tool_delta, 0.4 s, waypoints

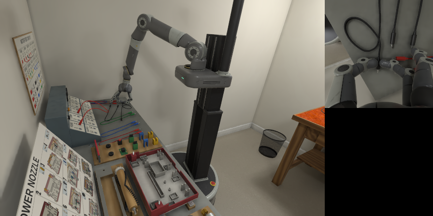R -298 601 1333, -16 98 -15, -98 -17 -9, 3, tips 0 -14 159, 30 94 176, 0 12 161, -30 98 175. Base. Camera 609, 3 43 90, 100 -6 0

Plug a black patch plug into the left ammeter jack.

R500498503502500501508t500493500i500520489m500507499r500523485 B500500500
